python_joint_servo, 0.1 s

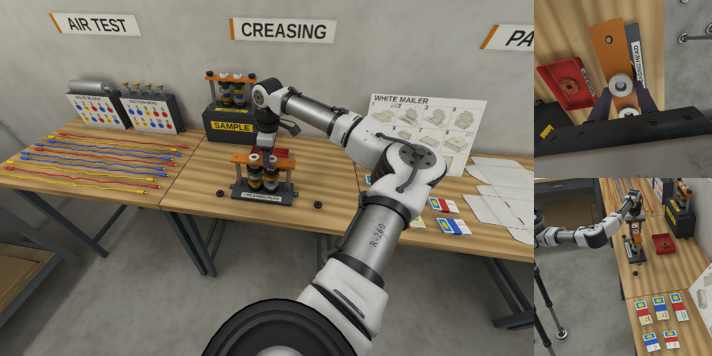R joints 38 101 -87 92 101 -93 -34, 777 82 1014, 0 0 -100, -100 3 0, 42. Torso joints 662. Base. Head 8 45. Camera 251 11 1456, 70 10 -71, 14 -99 0
arm.servo_j([0.666, 1.757, -1.510, 1.607, 1.757, -1.620, -0.593])
arm.gripper.move(0.042)
torso.move(0.662)
base.move(0.000, 0.000, 0.000)
head.move(0.138, 0.785)

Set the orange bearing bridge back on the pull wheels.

arm.servo_j([0.668, 1.753, -1.526, 1.614, 1.753, -1.602, -0.592])
arm.gripper.move(0.032)
